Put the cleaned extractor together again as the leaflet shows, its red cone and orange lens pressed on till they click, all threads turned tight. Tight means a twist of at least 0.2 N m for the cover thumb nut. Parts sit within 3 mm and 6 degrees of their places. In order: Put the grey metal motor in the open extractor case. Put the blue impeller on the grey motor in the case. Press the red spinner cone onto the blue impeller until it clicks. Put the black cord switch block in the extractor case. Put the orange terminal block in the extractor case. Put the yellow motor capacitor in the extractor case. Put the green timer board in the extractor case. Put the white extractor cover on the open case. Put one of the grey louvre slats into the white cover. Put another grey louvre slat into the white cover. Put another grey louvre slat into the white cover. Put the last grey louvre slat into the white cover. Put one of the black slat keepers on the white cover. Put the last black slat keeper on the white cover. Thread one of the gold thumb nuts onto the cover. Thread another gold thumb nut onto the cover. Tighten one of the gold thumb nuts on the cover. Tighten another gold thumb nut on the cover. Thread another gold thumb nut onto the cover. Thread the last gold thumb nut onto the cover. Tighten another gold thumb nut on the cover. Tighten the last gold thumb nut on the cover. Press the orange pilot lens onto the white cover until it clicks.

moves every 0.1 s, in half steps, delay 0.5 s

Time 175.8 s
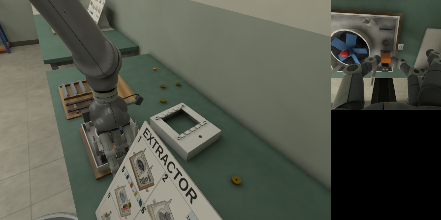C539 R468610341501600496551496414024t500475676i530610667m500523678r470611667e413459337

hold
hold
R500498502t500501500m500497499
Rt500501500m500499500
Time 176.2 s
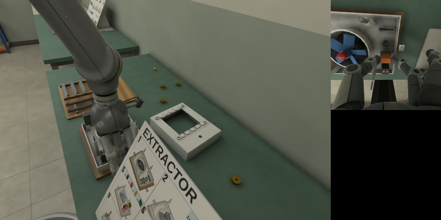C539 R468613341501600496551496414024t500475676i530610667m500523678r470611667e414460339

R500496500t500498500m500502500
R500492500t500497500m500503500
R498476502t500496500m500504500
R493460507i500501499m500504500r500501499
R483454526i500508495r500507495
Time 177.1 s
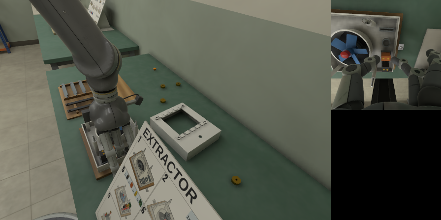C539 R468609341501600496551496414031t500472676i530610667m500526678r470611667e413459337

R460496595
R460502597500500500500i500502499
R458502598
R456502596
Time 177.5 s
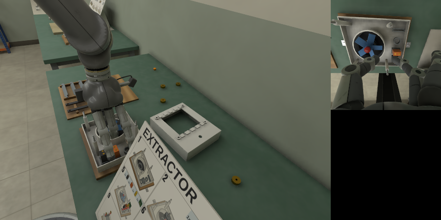C539 R461600353501600496551496414035t500470676i530621660m500528678r470620661e402455335

R458500596
R460500595
R458502596
R458502596502498500500
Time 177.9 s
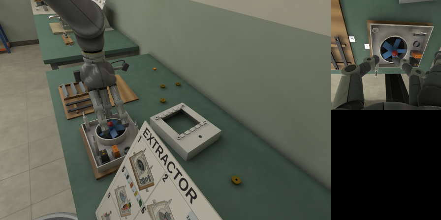C539 R453599374502600495551495414035t500470676i530625656m500528678r470625657e394457342

R460500597
R460500597
R458502596
R458502596
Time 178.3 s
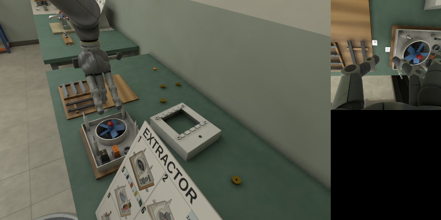C539 R443599395501600495551495414035t500470676i530625657m500528678r470624657e388463350

R460500597502500498500
R460500597
R458502596
R458502596
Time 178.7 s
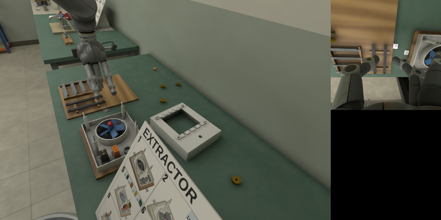C539 R434599417502600495552495415035t500470676i530625657m500528678r470624657e382470358

R460502595502498500500
R465510587
R471520573
R484528543
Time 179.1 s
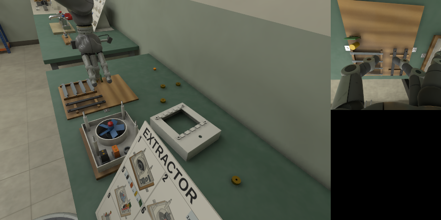C539 R425600438503600495551495414035t500470676i530625657m500528678r470624657e378480367

R495530514502500500500
R500522500
R500512498
R502506500
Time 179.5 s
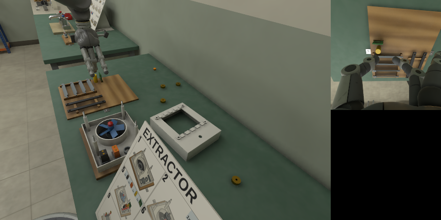C539 R416601458503600495552494415035t500470676i530625657m500528678r470624657e378494376

R500502500
hold
R500500498
hold
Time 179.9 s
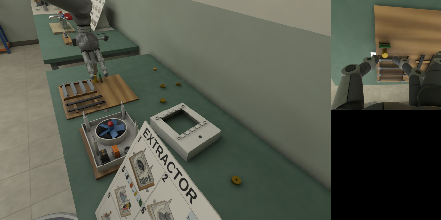C539 R415607462503600496552495415035t500470676i530625657m500528678r470624657e379502380

R502500498
hold
R502500500
R500502500
R500514500
R498526500
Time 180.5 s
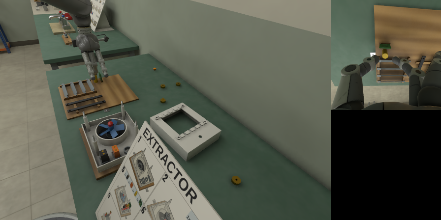C539 R415607462503600496552495415035t500470676i530625657m500528678r470624657e379501379

R498532500
R500530498
R500518498
hold
hold
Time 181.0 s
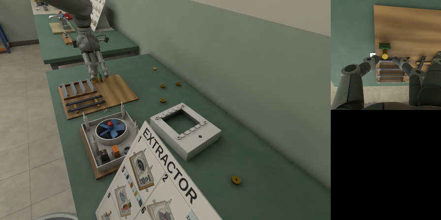C539 R415608462503600496552495415035t500470676i530625657m500528678r470624657e379502380

hold
Rt500505500m500495500
Rm500494500
Rt500505500
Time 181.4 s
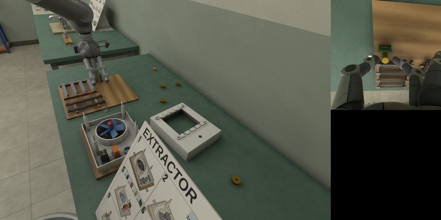C539 R415615462503600496552495415035t500470676i530625657m500528678r470624657e379505381

Rt500505500m500494500
Rt500505500m500494500
Rt500505500m500494500
Rt500505500m500494500
Rt500501500m500497499
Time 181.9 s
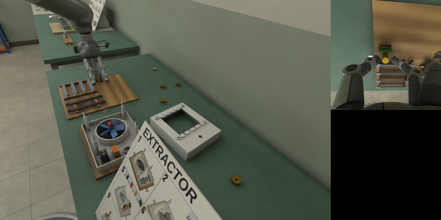C539 R415615462503600496552495415027t500473676i530625657m500524679r470624657e379505381

Rt500503499i500498502m500494498r500497502
Ri500495504r500495504
R500498500t500505498i500494505m500493497r500493506
R502482498i500495504m500493498r500493506
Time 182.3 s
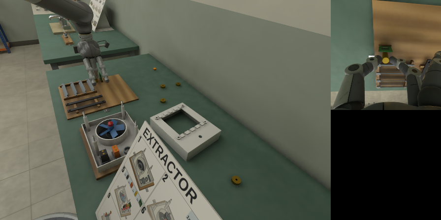C539 R415614462503600496552495415017t500478676i530625657m500519679r470624657e379505381

R505464492i500494505r500492506
R518458466i500494504r500496503e494454481
R532462437e493438471
R542470420i500498501r500497502e497432466
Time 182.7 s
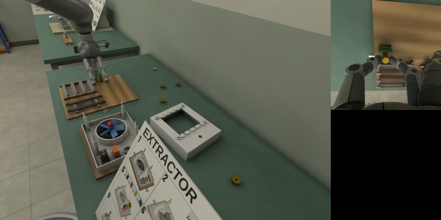C539 R415614462503600496552495415016t500478676i530621660m500518679r470621660e379505381

R547476410i500497502r500497502
R549478408
R548478406
R548478406
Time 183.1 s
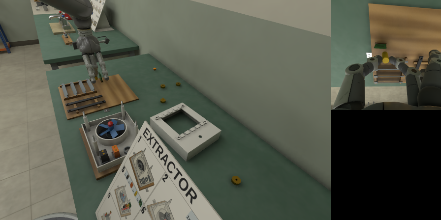C539 R416609459503600496552495415016t500479676i530616665m500518679r470613666e378499379

R549478408
R549478408
R549480408
R549480408
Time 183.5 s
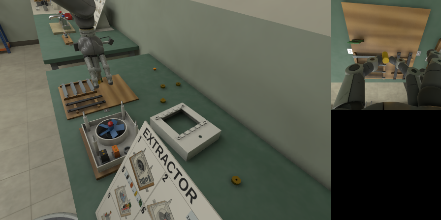C539 R426603440503600497552496415016t500479676i530612667m500518679r470611667e379484370

R549478408
R549478408
R547480408
R549480408
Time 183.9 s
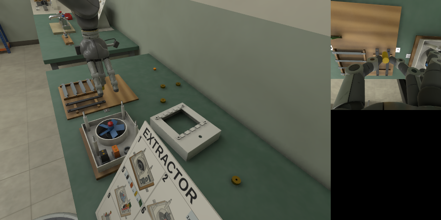C539 R438598417503600497552496415016t500479676i530611668m500518679r470611668e383472360

R549478408
R547478408
R548478406
R547480408
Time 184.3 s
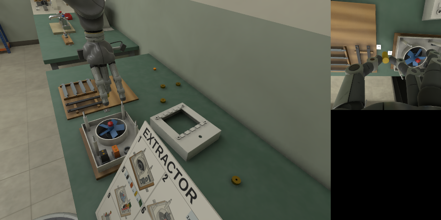C539 R449593396503600497552496415016t500479676i530611668m500518679r470611668e388463350

R549484408
R547502416
R540524426
R525554452
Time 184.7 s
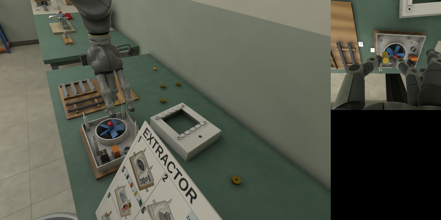C539 R460588376503600497552496415016t500479676i530611668m500518679r470611668e393456340

R510576479
R507580489
R510572483
R515546475
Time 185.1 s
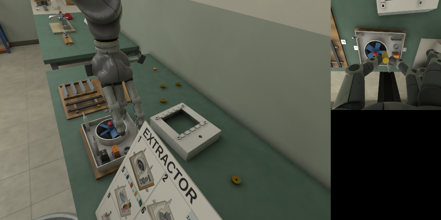C539 R470587357502600497552496415016t500479676i530611668m500518679r470611668e399452332

R517522474
R512508481
R505504488
hold
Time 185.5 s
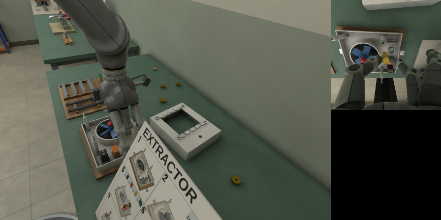C539 R473603351502600496552495415016t500479676i530611668m500518679r470611668e408458339

hold
R502500500
hold
hold
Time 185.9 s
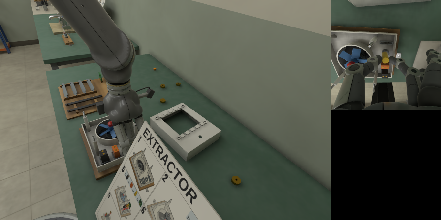C539 R476608346502600496552495415016t500479676i530611668m500518679r470611668e414461340

hold
hold
hold
hold
R498502500496500498500
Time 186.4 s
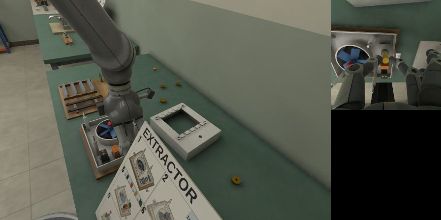C539 R477608346503600496552495415016t500479676i530611668m500518679r470611668e415461340

R496504500494500495500
R496504500
R498504500
R500508500
R500512500
R500514500
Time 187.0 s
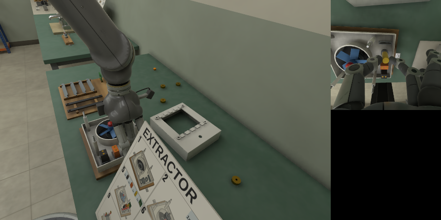C539 R476608346504600494552493415016t500479676i530611668m500518679r470611668e414461341

R500514498
hold
hold
hold
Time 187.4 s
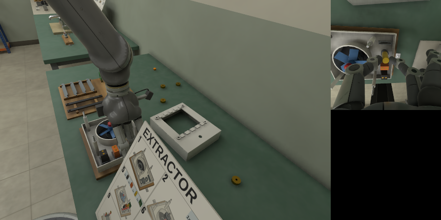C539 R476610346505600493552492415016t500479676i530611668m500518679r470611668e413462342

hold
Rt500503499m500494498
R500498500t500501500m500498500
Rt500499500m500501500
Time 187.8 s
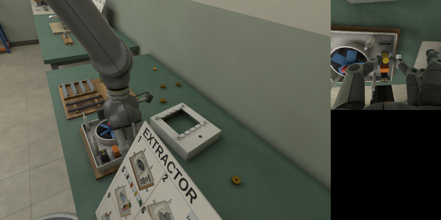C539 R476612346505600493552492415016t500479676i530611668m500518679r470611668e415463343

R500494502t500498500m500502500
R498476504t500496500m500503500
R493458509t500495500m500504500
R483452524i500507495m500506499r500506495
R474452544500498500500t500498500i500510492m500504499r500510493
R470450559500486500500i500511491r500511492
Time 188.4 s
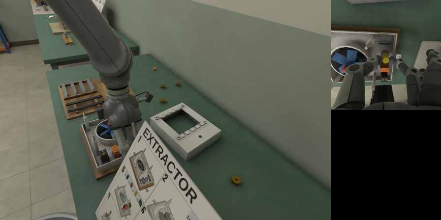C539 R476612346505600493552492415017t500478676i530611668m500519679r470611668e415463343

R467450569500476498500i500508493r500508494
R464468579502468496500i500505496r500504497
R457490590505462494500i500503498
R456500596507460495500i500502499
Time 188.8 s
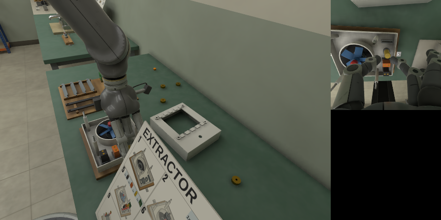C539 R474604348505600494552492415025t500474676i530611667m500523679r470612667e409459341

R454502598506460497500
R454502596506460497500r500501499
R456502594506460497500e484508519
R456502596508460497500e488510517
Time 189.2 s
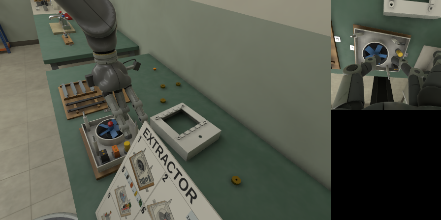C539 R468595361507600495562492422028t500473676i530622659m500525678r470623659e399455337

R456500596510462499500e494510516
R456500594508462499500e500512518
R456502594508460499500e504514519
R456502594510460501500
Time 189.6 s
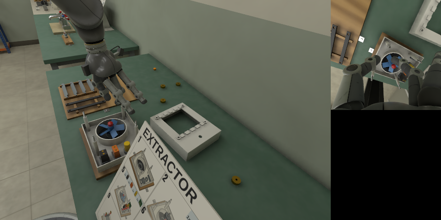C539 R457595385512599503585492447028t500473676i530625657m500525678r470624658e394456340

R458502594510462501500
R460500595510462501500
R458500596508460501500
R458500596508460501500
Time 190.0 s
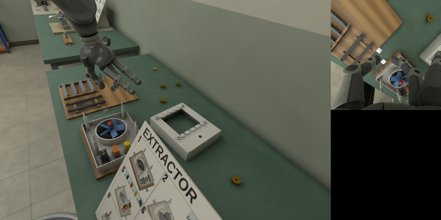C539 R447595406511599511596492475028t500473676i530625657m500525678r470624657e392459345

R458502596510460503500
R460502595510462505500
R463504591510464505500
R468524575508470503500
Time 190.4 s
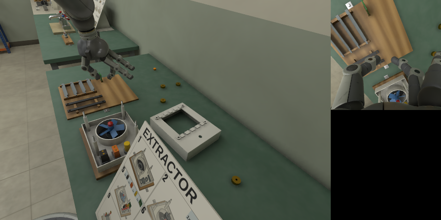C539 R437595428506598520600493504028t500473676i530625657m500525678r470624657e394463350

R476542556506476503500
R489546531504486502500
R499538510
R502524498
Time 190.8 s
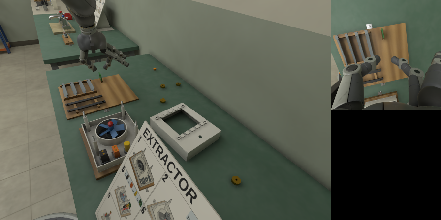C539 R428596449498597526594493534028t500473676i530625657m500525678r470624657e398471358

R502514496
R502508500
R500504500
hold
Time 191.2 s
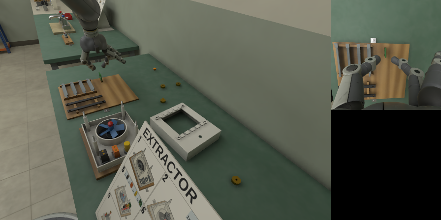C539 R422603462491596527586493551028t500473676i530625657m500525678r470624657e403481366

hold
hold
hold
R502514498500498500500t500506500m500494500
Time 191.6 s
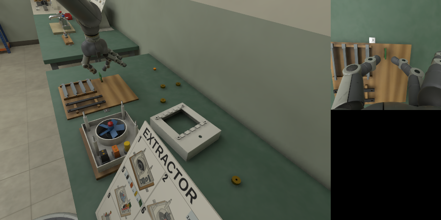C539 R422607462491596528586493550028t500473676i530625657m500525678r470624657e404483367

R504528498502496500500
R504536500
R502532500t500504498i500499501m500495498r500498502
R500518500t500501500i500500499m500499500r500501500
hold
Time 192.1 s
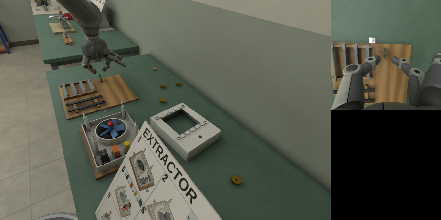C539 R422607462491595528586493550028t500473676i530625657m500525678r470625657e404482367

hold
Ri500505496
Rt500505500i500504496m500495500
Rt500506500m500494500
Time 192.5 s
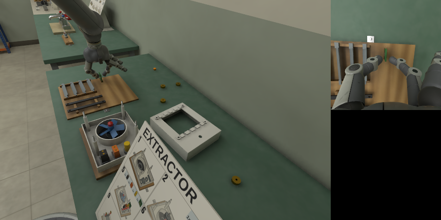C539 R423614462490595529585493552015t500479676i530624657m500518678r470624658e406486369

hold
Rt500506500m500494500
Rt500506500m500494500
Rt500506500m500494500
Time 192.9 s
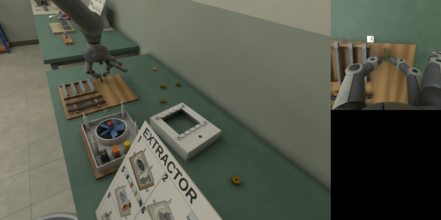C539 R423614462491595529585493552017t500479676i530621660m500519678r470624657e406486369

R500498500t500501499m500497499
R500482498t500502498i500503498m500495497r500498502
R505464492i500501500r500496504
R520454466t500506498i500499501m500493497r500495505
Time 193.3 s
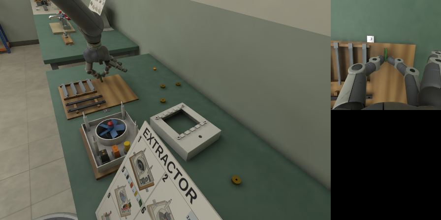C539 R423614462491595529585493552005t500485676i530620661m500513678r470624657e406486369

R534456439i500497502m500494498r500495504
R544464420
R549470410t500504499i500498501m500493498r500498502
R549470408i500496503
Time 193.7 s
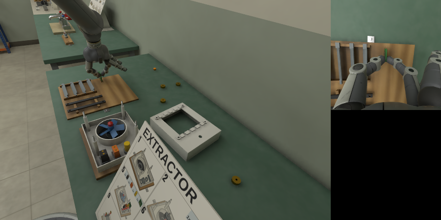C539 R423612462490595529585493552000t500487676i530620661m500510678r470623658e406485368

R551470409i500494504
R551472409
R551472411
R551470411
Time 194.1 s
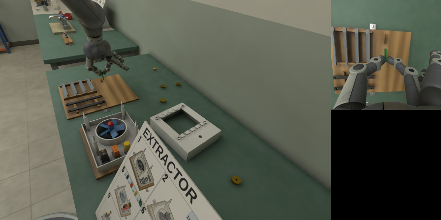C539 R429604450491595529585492552000t500488676i530617663m500511678r470616664e409475359

R549470408498502502500
R549472408e501470448
R551472409
R551470411498500500500
